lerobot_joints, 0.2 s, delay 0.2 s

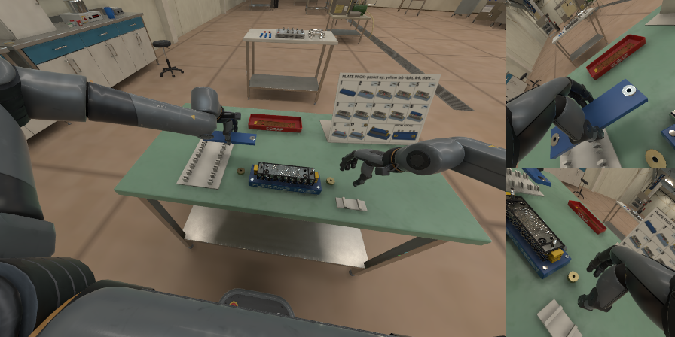R joints 45 95 -57 108 -87 35 -173, 537 -267 92, 0 8 -100, 94 33 3, 50, tips 17 14 124, 27 80 125, 6 80 125, -16 81 121. L joints 102 68 -116 109 59 -38 82, 655 177 117, 1 -7 -100, -100 1 -1, 51, tips 16 -11 124, 26 -79 125, 6 -79 125, -15 -79 121. Torso joints 640. Base. Camera 130 12 542, 65 9 -75, 14 -99 0
{"right_j1.pos": 45.0, "right_j2.pos": 94.8, "right_j3.pos": -57.1, "right_j4.pos": 107.7, "right_j5.pos": -86.7, "right_j6.pos": 35.2, "right_j7.pos": -172.7, "right_grip.pos": 52, "right_thumb_x.pos": 16.9, "right_thumb_y.pos": 13.8, "right_thumb_z.pos": 123.5, "right_index_x.pos": 26.6, "right_index_y.pos": 79.9, "right_index_z.pos": 124.5, "right_middle_x.pos": 5.6, "right_middle_y.pos": 80.3, "right_middle_z.pos": 124.6, "right_ring_x.pos": -15.6, "right_ring_y.pos": 80.6, "right_ring_z.pos": 120.8, "left_j1.pos": 102.0, "left_j2.pos": 68.3, "left_j3.pos": -115.9, "left_j4.pos": 108.7, "left_j5.pos": 59.0, "left_j6.pos": -38.4, "left_j7.pos": 82.2, "left_grip.pos": 53, "left_thumb_x.pos": 16.2, "left_thumb_y.pos": -11.2, "left_thumb_z.pos": 123.8, "left_index_x.pos": 26.5, "left_index_y.pos": -78.8, "left_index_z.pos": 124.6, "left_middle_x.pos": 5.6, "left_middle_y.pos": -79.0, "left_middle_z.pos": 124.7, "left_ring_x.pos": -15.5, "left_ring_y.pos": -79.0, "left_ring_z.pos": 121.1, "t1.pos": 640.2, "forward.pos": 0.0, "left.pos": 0.0, "turn_left.pos": 0.0}

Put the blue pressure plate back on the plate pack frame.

{"right_j1.pos": 44.9, "right_j2.pos": 95.0, "right_j3.pos": -57.1, "right_j4.pos": 108.0, "right_j5.pos": -86.8, "right_j6.pos": 35.0, "right_j7.pos": -172.5, "right_grip.pos": 52, "right_thumb_x.pos": 16.8, "right_thumb_y.pos": 14.2, "right_thumb_z.pos": 123.7, "right_index_x.pos": 26.6, "right_index_y.pos": 80.8, "right_index_z.pos": 124.7, "right_middle_x.pos": 5.6, "right_middle_y.pos": 80.5, "right_middle_z.pos": 124.6, "right_ring_x.pos": -15.9, "right_ring_y.pos": 80.3, "right_ring_z.pos": 120.8, "left_j1.pos": 104.2, "left_j2.pos": 62.7, "left_j3.pos": -112.9, "left_j4.pos": 116.6, "left_j5.pos": 54.7, "left_j6.pos": -47.3, "left_j7.pos": 94.6, "left_grip.pos": 38, "left_thumb_x.pos": 21.6, "left_thumb_y.pos": -61.1, "left_thumb_z.pos": 106.7, "left_index_x.pos": 24.5, "left_index_y.pos": -50.2, "left_index_z.pos": 117.4, "left_middle_x.pos": 5.6, "left_middle_y.pos": -61.4, "left_middle_z.pos": 119.7, "left_ring_x.pos": -15.4, "left_ring_y.pos": -71.5, "left_ring_z.pos": 120.0, "t1.pos": 641.0, "forward.pos": 0.1, "left.pos": 0.0, "turn_left.pos": 0.0}
